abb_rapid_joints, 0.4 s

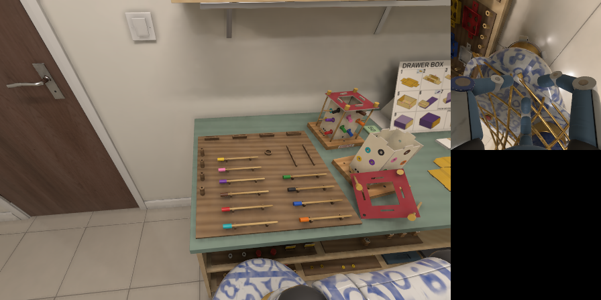R joints 77 82 -22 126 120 43 -34, 48 -220 362, 24 7 -97, -97 -6 -24, 43, tips 0 -30 134, 25 15 133, -25 15 133. Torso joints 314. Base. Head -2 43. Camera 22 148 1344, 73 -2 -68, -3 -100 0
MoveAbsJ [77.5,82.1,-22.4,125.8,120.2,43.4,-34.1], vmax, fine, tool0;
g_MoveTo 43.1;
Set_thumb [0.0,-30.3,134.1];
Set_index [25.2,14.6,133.2];
Set_middle [-25.2,14.8,133.2];
Set_torso [314.0];
Set_base [0.0,0.0,0.0];
Set_head [-1.6,43.2];

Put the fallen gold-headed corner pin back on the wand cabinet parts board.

MoveAbsJ [69.4,90.1,-20.1,127.8,141.0,45.8,-41.7], vmax, fine, tool0;
g_MoveTo 28.1;
Set_thumb [0.0,-22.5,132.5];
Set_index [18.5,11.1,132.8];
Set_middle [-18.5,10.2,132.8];
Set_base [0.0,-0.1,0.0];
Set_head [-1.7,43.1];
